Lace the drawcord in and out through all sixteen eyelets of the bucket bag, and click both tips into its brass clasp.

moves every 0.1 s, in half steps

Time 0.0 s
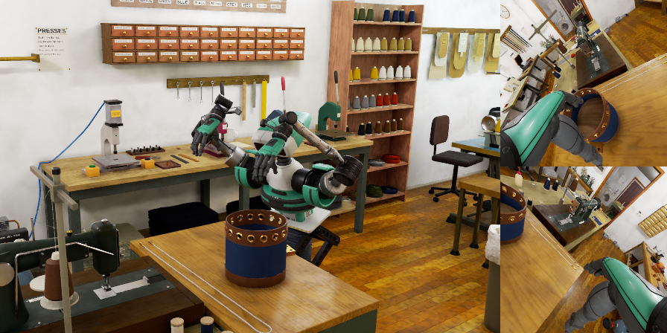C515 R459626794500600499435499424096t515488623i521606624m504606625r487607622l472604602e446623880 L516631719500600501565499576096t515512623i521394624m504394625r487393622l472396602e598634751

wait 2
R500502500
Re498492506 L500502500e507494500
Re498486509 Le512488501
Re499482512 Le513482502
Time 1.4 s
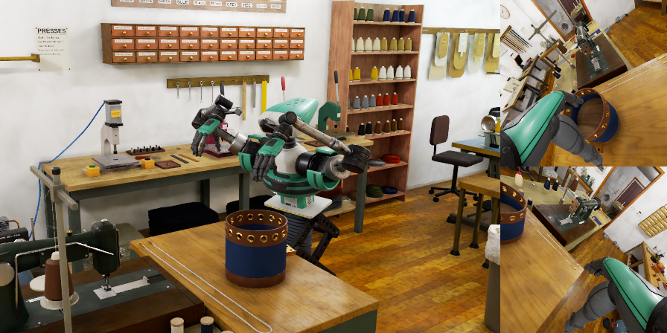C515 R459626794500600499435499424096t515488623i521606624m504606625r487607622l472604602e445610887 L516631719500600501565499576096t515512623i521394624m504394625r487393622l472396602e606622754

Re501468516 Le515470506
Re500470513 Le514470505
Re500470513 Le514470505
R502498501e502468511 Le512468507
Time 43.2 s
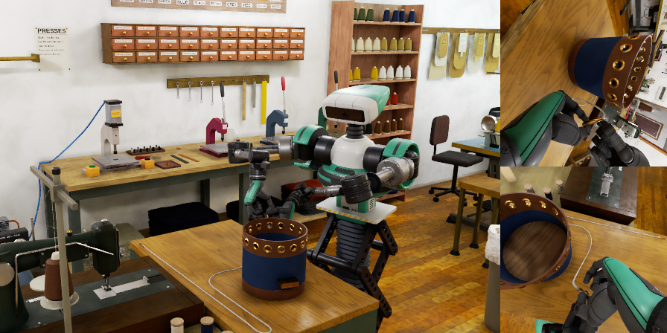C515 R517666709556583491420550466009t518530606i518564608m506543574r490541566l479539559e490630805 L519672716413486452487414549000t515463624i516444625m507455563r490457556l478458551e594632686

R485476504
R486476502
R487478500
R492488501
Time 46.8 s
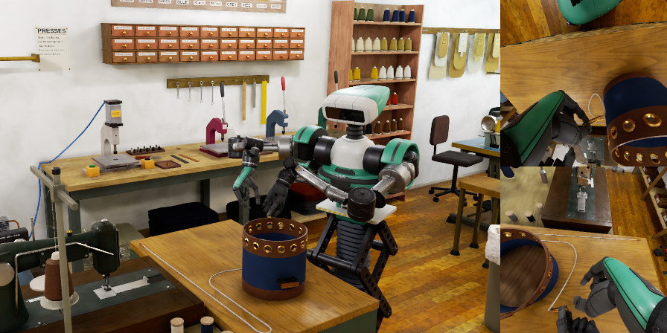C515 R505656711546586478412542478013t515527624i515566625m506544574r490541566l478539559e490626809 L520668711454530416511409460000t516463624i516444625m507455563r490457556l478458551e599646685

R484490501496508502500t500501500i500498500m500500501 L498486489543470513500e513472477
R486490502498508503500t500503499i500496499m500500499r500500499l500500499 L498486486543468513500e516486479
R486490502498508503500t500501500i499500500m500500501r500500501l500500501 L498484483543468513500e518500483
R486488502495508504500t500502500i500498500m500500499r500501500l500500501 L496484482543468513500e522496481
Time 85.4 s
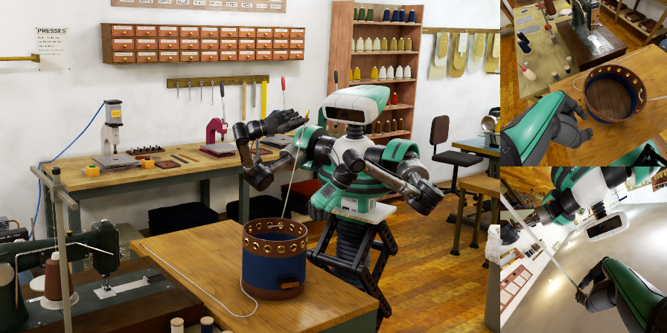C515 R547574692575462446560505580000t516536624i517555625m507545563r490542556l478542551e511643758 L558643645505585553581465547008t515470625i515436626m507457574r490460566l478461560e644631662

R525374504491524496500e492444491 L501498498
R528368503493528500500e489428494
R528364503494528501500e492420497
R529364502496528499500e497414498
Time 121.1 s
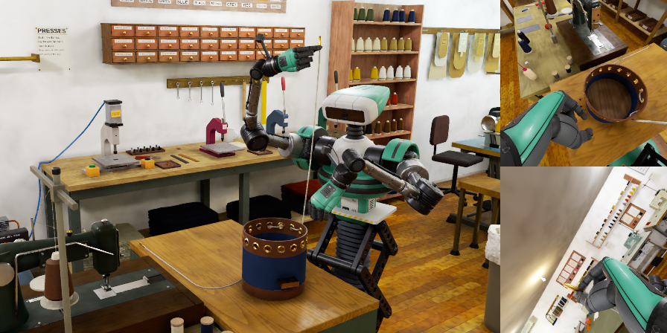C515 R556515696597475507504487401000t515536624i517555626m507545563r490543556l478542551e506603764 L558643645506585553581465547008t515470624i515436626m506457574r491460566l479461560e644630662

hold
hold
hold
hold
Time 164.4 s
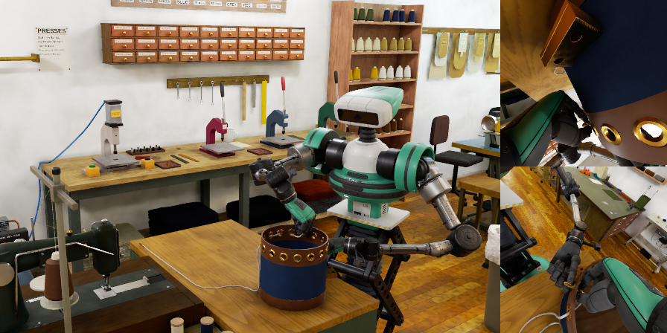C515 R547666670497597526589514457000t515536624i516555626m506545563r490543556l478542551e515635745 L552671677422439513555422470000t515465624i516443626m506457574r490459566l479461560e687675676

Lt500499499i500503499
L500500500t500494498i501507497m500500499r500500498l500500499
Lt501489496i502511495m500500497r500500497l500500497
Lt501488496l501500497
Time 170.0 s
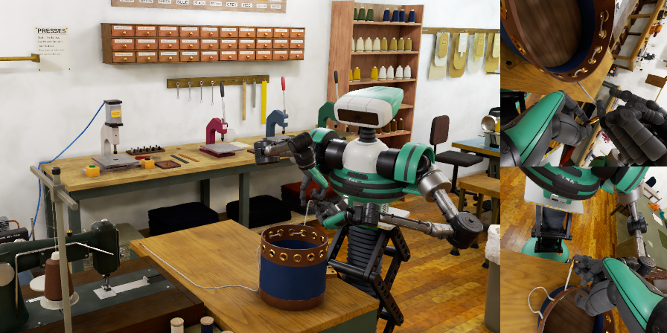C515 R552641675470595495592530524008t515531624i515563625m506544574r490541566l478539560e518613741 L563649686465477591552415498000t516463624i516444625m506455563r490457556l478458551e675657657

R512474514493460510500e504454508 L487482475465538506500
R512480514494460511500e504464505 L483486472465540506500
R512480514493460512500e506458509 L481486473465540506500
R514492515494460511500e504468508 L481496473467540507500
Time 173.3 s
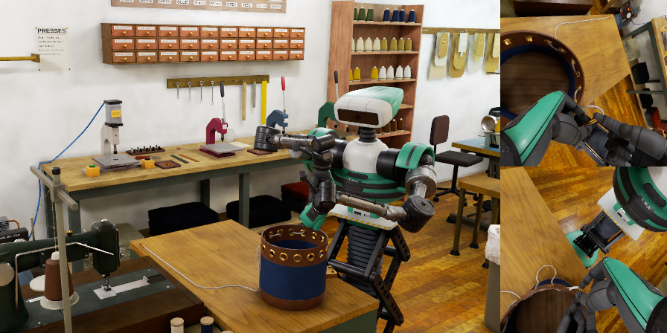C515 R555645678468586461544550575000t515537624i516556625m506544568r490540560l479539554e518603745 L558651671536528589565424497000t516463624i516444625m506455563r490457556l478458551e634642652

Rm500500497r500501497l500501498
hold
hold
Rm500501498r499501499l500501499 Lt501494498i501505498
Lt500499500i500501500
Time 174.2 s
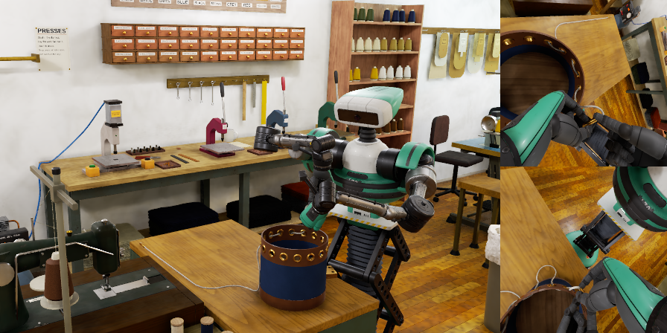C515 R555645678468586461544550575000t515537624i516556625m507545563r490542556l478542551e518603745 L558651671536528589565424497002t516466624i516442625m506455563r490457556l478458551e634642652

Lt500503500i499496500
Lt500503500m500502503r500500503l501502502
Li500497500m500502505r500501504l500501503
Li500498500m500501508r500502507l501502506
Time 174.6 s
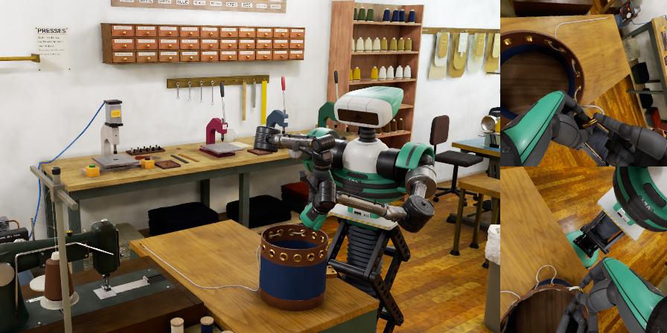C515 R555645678468586461544550575000t515537624i516556625m507545563r490543556l478542551e518603745 L558651671536528589565424497006t515469624i516439625m506456564r490457557l478459552e634642652

Ll500500504
Lm500500504r500499504l500500502
L498498493m500500502r500500502l500500502
L493494482m500500502r500500502e491478496
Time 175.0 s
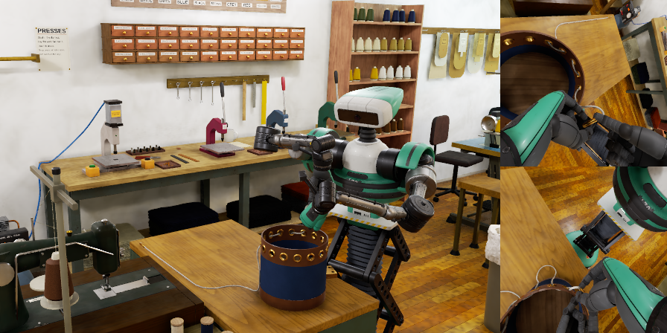C515 R555645678468586461544550575000t515537624i516556625m507545563r490543556l478542551e518603745 L558651670536528589565424497007t515469624i516437625m506457571r490458564l478460557e634642652

R500496500 L489490474m500500502e488468496
R500494500498498499500 L489490472m500500502l500500501
R501482498494496488500 L495490474496500502500r500501501
R503464500488494476500 L505492474489498504500m500499501
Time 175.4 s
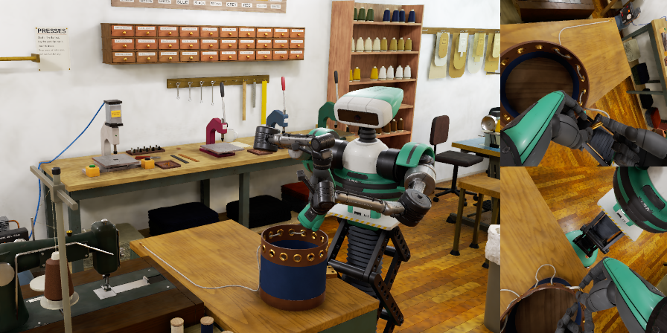C515 R555644678472587459544550574000t515537624i516556625m507545563r490543556l478542551e517603746 L556649665536529589566425498007t515469624i516437625m506457573r490459565l478460558e631636652

R503446500484490465500 L513492472485496506500
R501438498480488457500e470510540 L516492472484496508500l501501501
R502436497478486453500 L517490470483496510500
R502438497478486453500 L517490468483496510500
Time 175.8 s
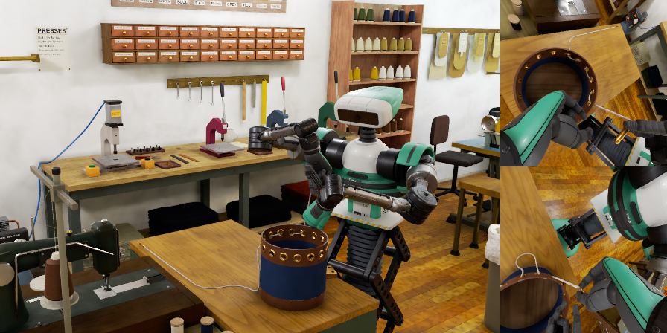C515 R556633677497585447552547572000t515537624i516557625m507545563r490543556l478542551e511605753 L558648659532539586569428507008t515469624i516437625m506456574r490460566l478461559e636634650

R502440497477486455500 L517492468483496510500
R501440496477486455500 L517492468483496510500
R502442497477486455500e484526521 L519490469483496510500
R504442498478486453500 L519490469481496508500
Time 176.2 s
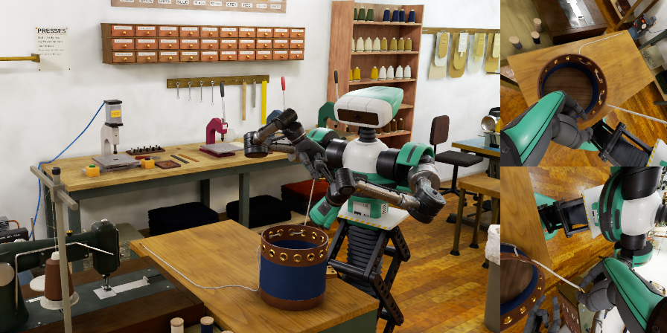C515 R558618676534568434559539571000t515537624i516557625m507545563r490543556l478542551e507611758 L562647651526553580574436519008t515469624i516437625m506456574r490460566l479461560e642632648

R504442498477484455500 L519490469481496508500
R502444497477486455500 L519492469483496510500
R504446498477486455500 L517492468483496510500
R505448496477486455500 L516492469483496510500
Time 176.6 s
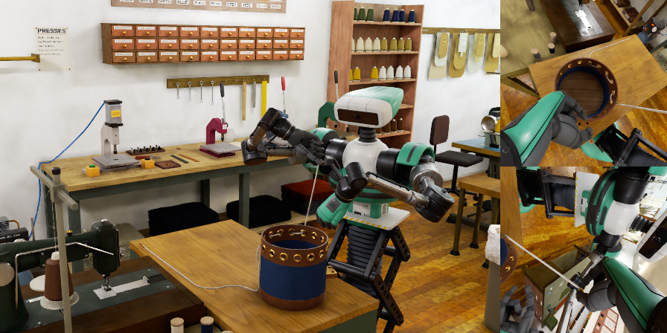C515 R560605676559540430563530571000t515537624i516557625m507545563r490543556l478542551e506619759 L566646644519565573577444530008t515469624i516437625m506456574r490460566l479461560e647631647

R507448498475486453500e510562480 L517490470483496510500
R507448498475488453500e519574469 L517490470484496508500
R508450499475488453500e528578463 L517492470482496507500
R510452497477488455500e538574456 L517492470481496508500
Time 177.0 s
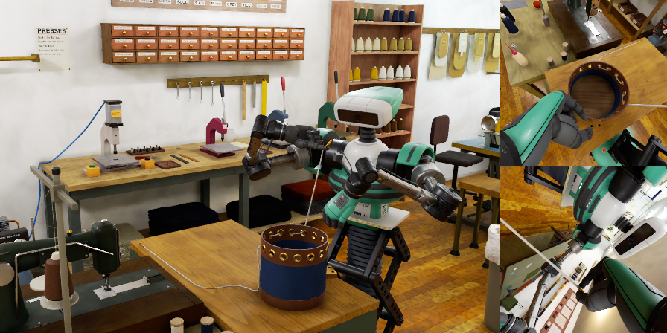C515 R562592675574505433565521573000t515537624i516557625m507545563r490543556l478542551e509633753 L569644637513575565579453538008t515469624i516437625m506456574r490460566l479461560e653630646

R510450497475488453500e548570453 L517492470483494510500
R510450497475488453500e553562453 L519492472484494508500
R512440497477492460500 L515494476487496508500
R517420498483500472500 L510494483491498506500
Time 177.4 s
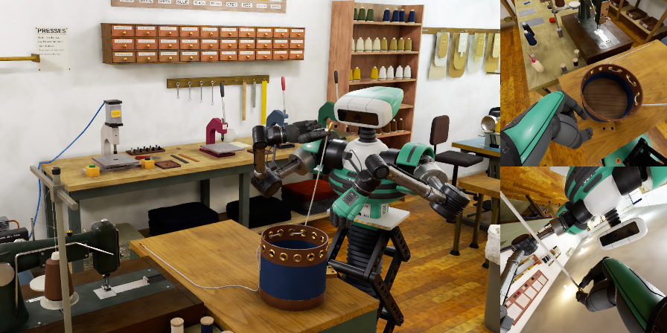C515 R564582675575473440564514575000t515537624i516557625m507545563r490543556l478542551e519645744 L572643632507582556580462546008t515469624i516437625m506456574r490460566l479461560e659630646

R522396501489510484500 L506498492493498502500
R523380503494516495500e497438480
R525376504496518499500e492422487
R523382503496518499500e490414493 L499498502
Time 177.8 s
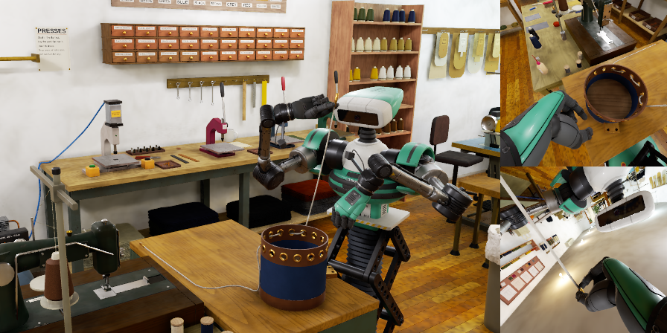C515 R568559675568462438571513569000t515537624i516557625m507545563r490543556l478542551e520633739 L573643630505585553580465548008t515469624i516437625m506456574r490460566l479461560e660630646

R519400502496516499500e494426498
R513428500498512499500e498446499 L500500500
R507458500
R503484500500504500500
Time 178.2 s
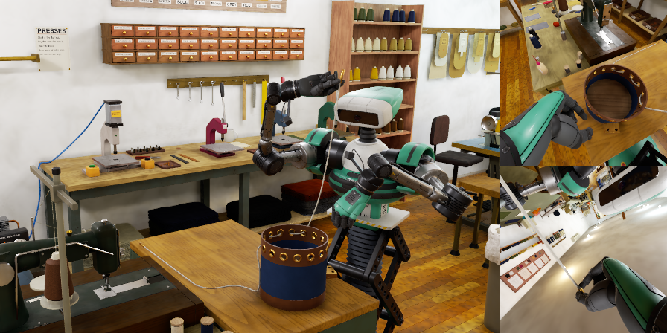C515 R571540675562460432577514562000t515537624i516557625m507545563r490543556l478542551e519621739 L573643630505585553580465548008t515469624i516437625m506456574r490460566l479461560e660629646

hold
hold
hold
hold
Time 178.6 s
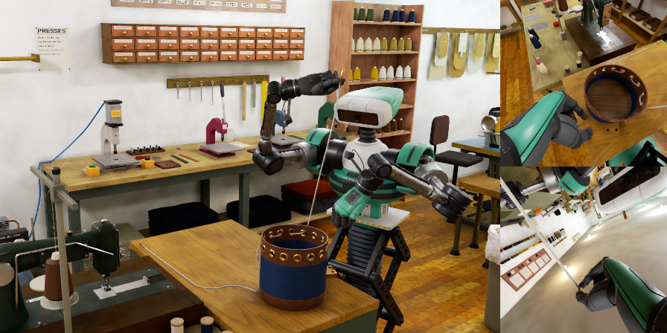C515 R572539675561460431578514561000t515537624i516557625m507545563r490543556l478542551e519621739 L573643630505585553580465548008t515469624i516437625m506456574r490460566l479461560e660629646

hold
hold
hold
hold
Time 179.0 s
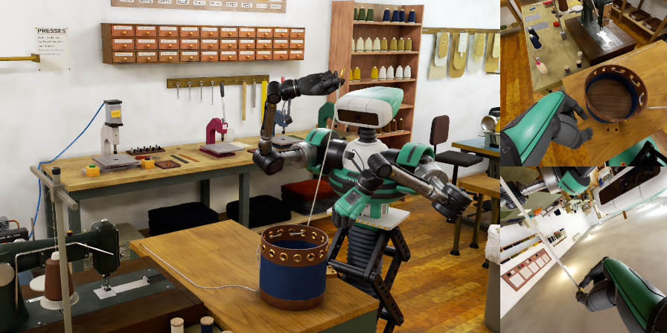C515 R572539675561460431578514561000t515537624i516557625m507545563r490543556l478542551e519621739 L573643630505585553580465548008t515469624i516437625m506456574r490460566l479461560e660629646

hold
hold
hold
hold
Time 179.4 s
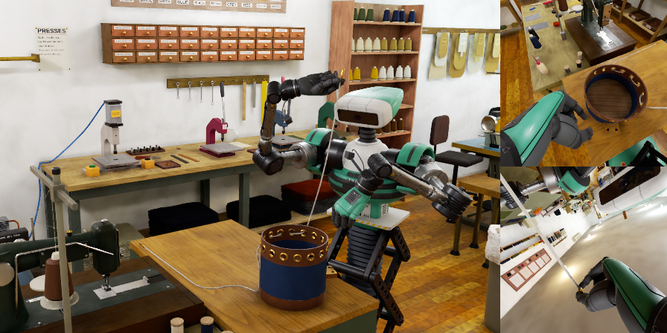C515 R572539675561460431578514561000t515537624i516557625m507545563r490543556l478542551e519621739 L573643630505585553580465548008t515469624i516437625m506456574r490460566l479461560e660629646

hold
hold
hold
hold
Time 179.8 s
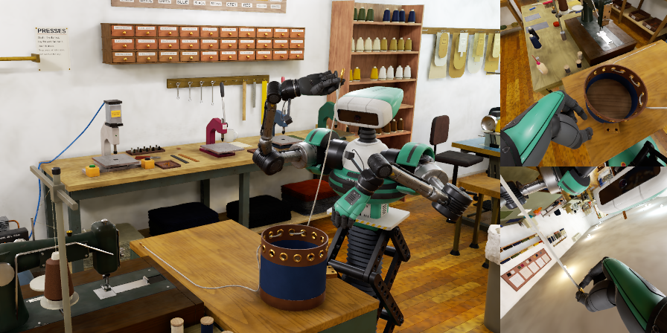C515 R572539675561460431578514561000t515537624i516557625m507545563r490543556l478542551e519621739 L573643630505585553580465548008t515469624i516437625m506456574r490460566l479461560e660629646

hold
hold
hold
hold
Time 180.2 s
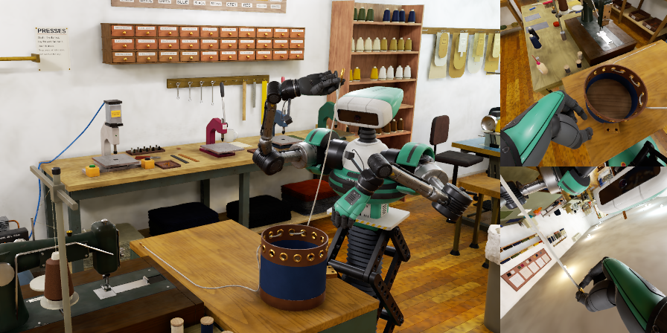C515 R572539675561460431578514561000t515537624i516557625m507545563r490543556l478542551e519621739 L573643630505585553580465548008t515469624i516437625m506456574r490460566l479461560e660629646

hold
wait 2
R502512504508504503500 L498504503502506501500
R500530507517508508500 L494510508502510501500
R497554510529516512500 L486516515500518500500
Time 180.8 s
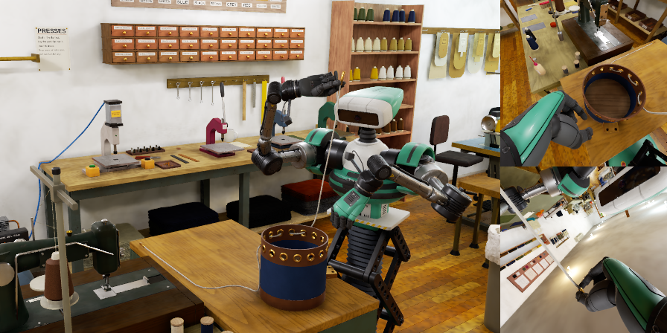C515 R572542675560466427579513559000t515537624i516557625m507545563r490543556l478542551e517622741 L572644630506584553582465545008t515469624i516437625m506456574r490460566l479461560e660630646

R496572512539520515500e454510561 L480518520500524500500
R494582511545524517500e452502569 L475520523500526503500
R494588508545528517500e458496569 L473520525500528503500
R495592506544530515500e464494568 L476522525500528503500
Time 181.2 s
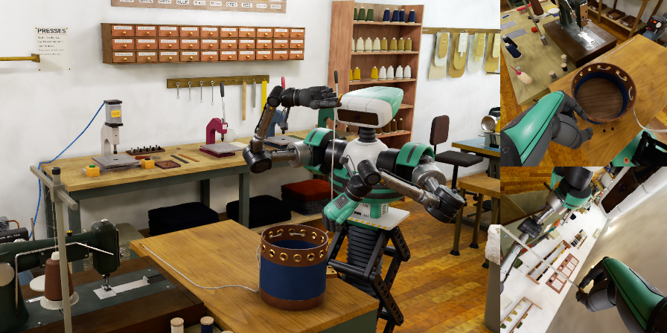C515 R570558676550493413587506549000t515537624i516557625m507545563r490543556l478542551e508623754 L568648634514584552589466531008t515469624i516437625m506456574r490460566l479461560e654632646

R498592506545532514500e470490563 L476518525500530503500
R498596506545532514500e474482563 L477520527500530503500
R499598504543534513500 L475520529499530504500
R499600504542536511500 L477518530499530504500
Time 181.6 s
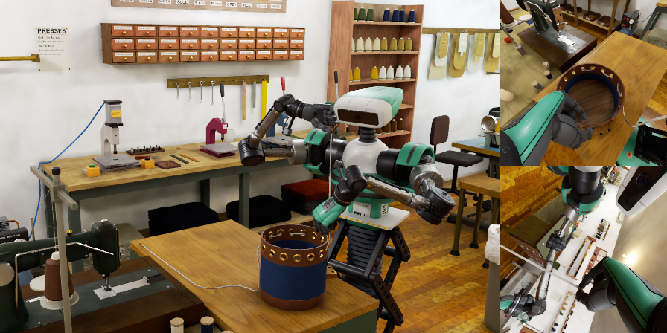C515 R569580677527526407596503528000t515537624i516557625m507545563r490543556l478542551e502619767 L564652640523585548594468511008t515469624i516437625m506456574r490460566l479461560e647633647

R502604501541538509500 L479518531500532503500
R500606500540538507500e494474531 L481518531500532503500
R501610498538540509500 L481520531500532503500e471500505
R503614500537542508500 L482520534500534503500
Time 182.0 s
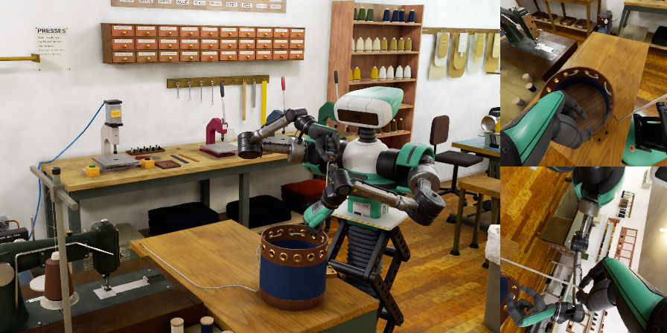C515 R567607677495556417600506498000t515537624i516557625m507545563r490543556l478542551e501615774 L559657647533585541594470485008t515469624i516437625m506456574r490460566l479461560e640635648

R503614500535544507500 L482516534499534502500
R503618500535544507500 L483520535499534502500
R502620497534544505500 L483520535500534503500
R502622497532546507500 L485520534500534503500
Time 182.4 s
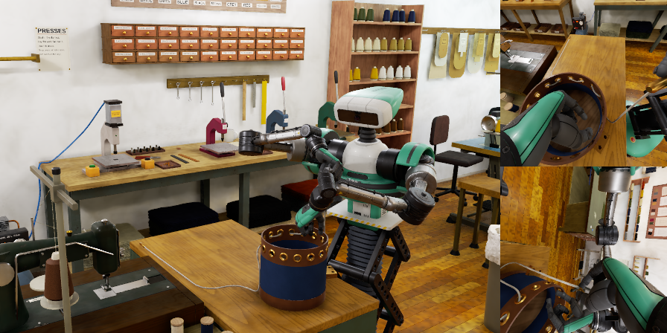C515 R566630677471572437595514472000t515537624i516557625m507545563r490543556l478542551e502612770 L556661653540586532589472465008t515469624i516437625m506456574r490460566l479461560e633635651

R504624498530546507500 L485520534499534502500
R505622496527546508500e523502440 L485520534499532502500
R505614496525544507500 L487518533500530503500
R504588498519534505500 L491514526500524503500
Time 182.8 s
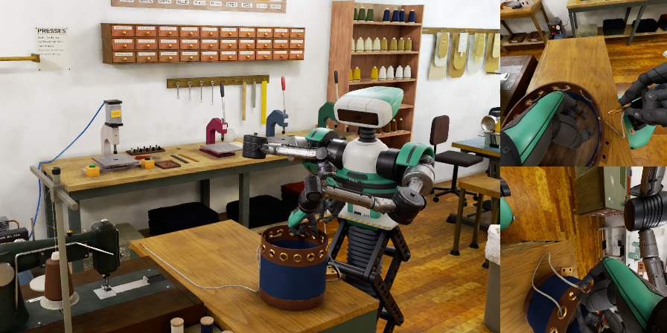C515 R566659677448580470577529444000t515537624i516557625m507545563r490543556l478542551e507614757 L553665660545587520577473442008t515469624i516437625m506456574r490460566l479461560e626636654

R503562500513522502500 L495510516499516502500
R500530500506512502500 L497504508500508500500
hold
hold
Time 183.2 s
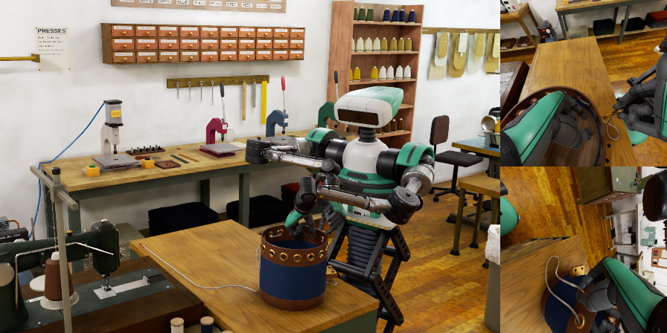C515 R566667678444581481570534437000t515537624i516557625m507545563r490543556l478542551e509616753 L552667662546587517572474436008t515469624i516437625m506456574r490460566l479461560e623637655

hold
hold
hold
hold
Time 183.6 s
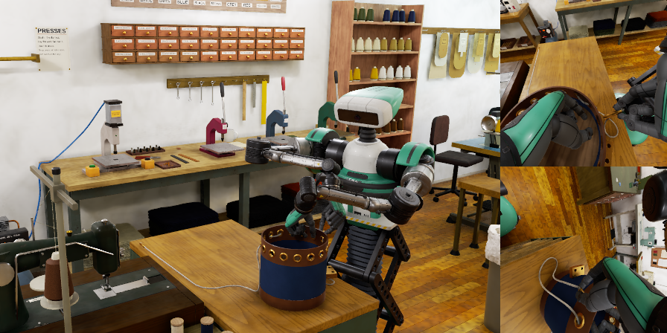C515 R566667678444581481570534437000t515537624i516557625m507545563r490543556l478542551e509616753 L552667662546587517572474436008t515469624i516437625m506456574r490460566l479461560e623637655

hold
hold
hold
hold
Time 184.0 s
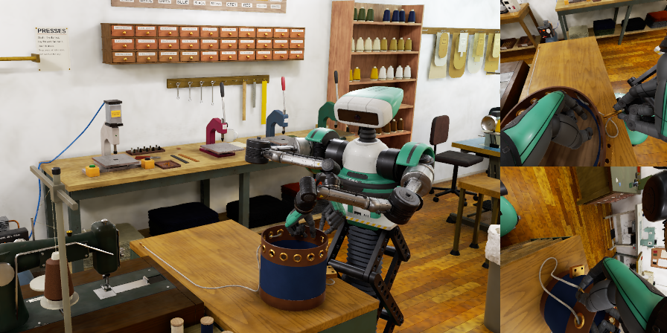C515 R566667678444581481570534438000t515537624i516557625m507545563r490543556l478542551e509616753 L552667662546587517572474436008t515469624i516437625m506456574r490460566l479461560e624637655

hold
hold
hold
hold
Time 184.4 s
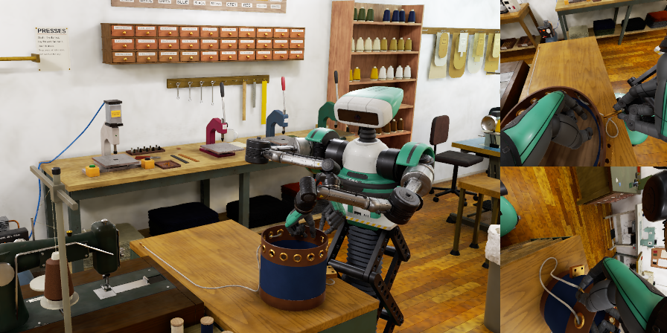C515 R566667678444581481570534438000t515537624i516557625m507545563r490543556l478542551e509616753 L552667662546587517572474436008t515469624i516437625m506456574r490460566l479461560e624637655

hold
hold
hold
hold
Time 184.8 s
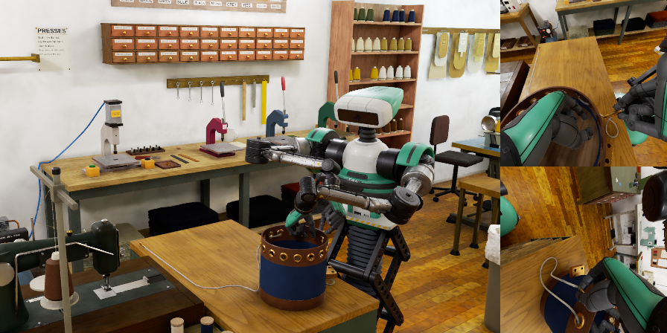C515 R566667678444581481570534438000t515537624i516557625m507545563r490543556l478542551e509616753 L552667662546587517572474436008t515469624i516437625m506456574r490460566l479461560e624637655

hold
hold
hold
R496500492503504500500 L503502502499500502500
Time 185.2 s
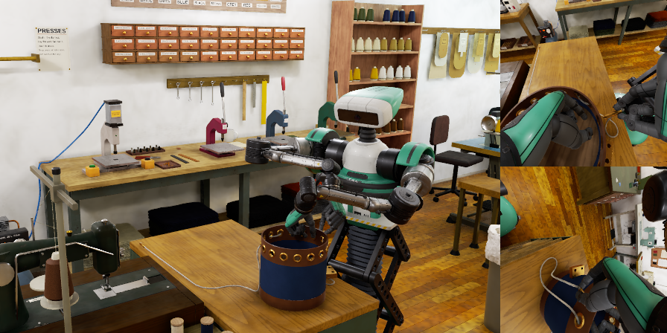C515 R566667678444581481570534438000t515537624i516557625m507545563r490543556l478542551e509616753 L552667662546587517572474436008t515469624i516437625m506456574r490460566l479461560e624637655

R489498484503506500500 L506504505
R484498478501504498500 L508506506
R481500475 L508506506
R478500476 L508506506
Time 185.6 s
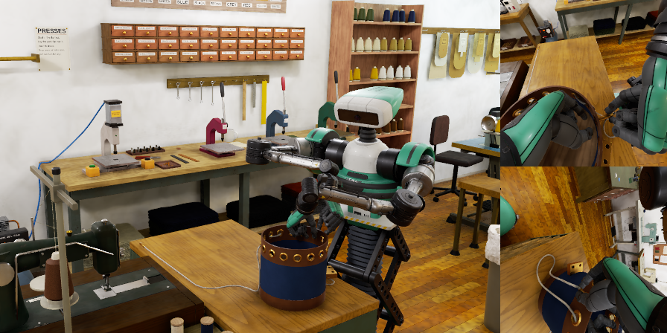C515 R563667673444581484569534436000t515537624i516557625m507545563r490543556l478542551e510616752 L553668663546587516573474436008t515469624i516437625m506456574r490460566l479461560e626638654

R480500480 L506504505
R488498489 L505502504
hold
hold
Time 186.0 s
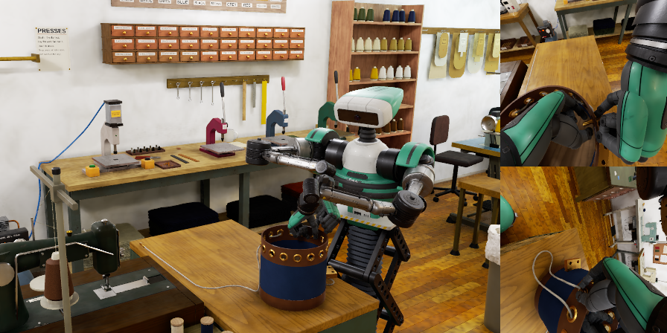C515 R560667671444582484569534436000t515537624i516557625m507545563r490543556l478542551e510617752 L554669664546587516573474436008t515469624i516437625m506456574r490460566l479461560e627639654

R500500500
Lt500498500i500502500
Lt500495500i500504500
L498498499
Lt499496500i500504500
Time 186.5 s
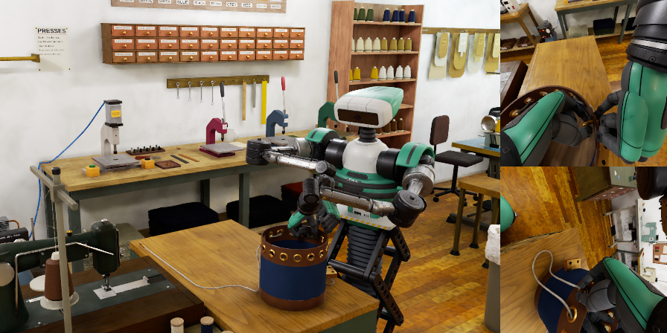C515 R560667671444581483569534436000t515537624i516557625m507545563r490543556l478542551e510617752 L554669664546587517573474436002t516465624i516440625m506456574r490460566l479461560e627639654

Lt499496500i500504500
Lt499496500i500504500
Lt500498500i501500500
Lt501496498i501504498
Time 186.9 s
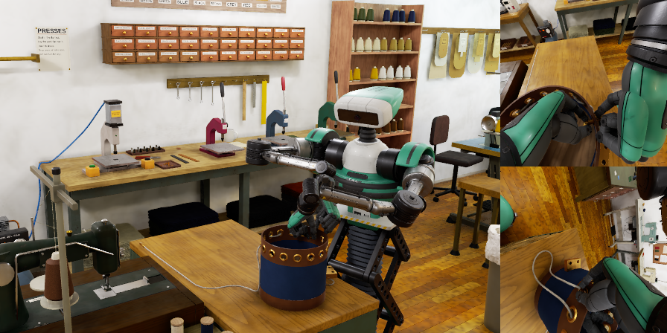C515 R560667671444581483569534436000t515537624i516557625m507545563r490543556l478542551e510617752 L554669664546587517573474436000t515463625i516441626m506456574r490460566l479461560e627639654

Lt501492497i501509497m500500497r500500497l500500498
Lt501489496i501513496l501500497
Li502512496m500500497r500500497
Lt501489496m500500497r500500497l501499497
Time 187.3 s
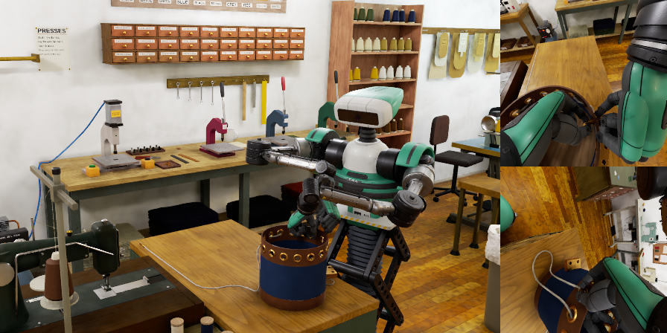C515 R560667671444581483569534436000t515537624i516557625m507545563r490543556l478542551e510617752 L554669664546587516573474436000t515463624i516444625m506456571r490460563l479461557e627639654

Lt501488496m500500497r500500497
Lm500500497l500500498
Lm500500497r500500497l500500498
hold
Lm500500497r500499497l500499498
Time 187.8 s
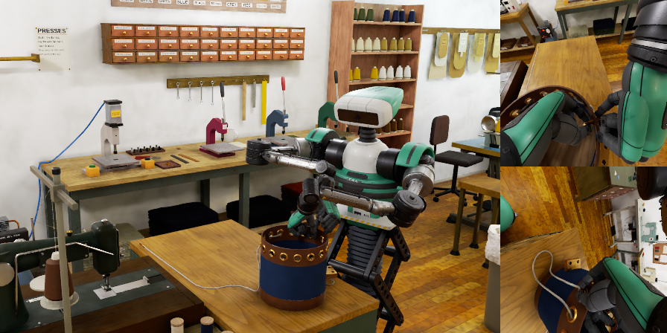C515 R560667671444581483569534436000t515538624i516557625m507545563r490543556l478542551e510617752 L554669664546587517573474436000t515462624i516443625m506456567r490460560l479460554e627639654

hold
Lm500500497l500499498
hold
Lm500499498r500499499l500499499
Rt501507498i501493498
Rt500502499i500498499
Rt500499500i500501500 Lr499499499
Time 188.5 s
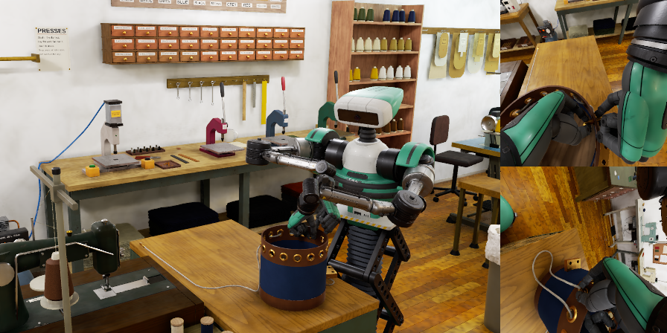C515 R560667671444581483569534436000t515537624i516557626m507545563r490543556l478542551e510617752 L554669664546587517573474436000t515462624i516443625m507455563r490459557l478459551e627639654

Rt500499500i500501500
Rt500498500i500502500
Rt500497500i500502500
Ri499502500
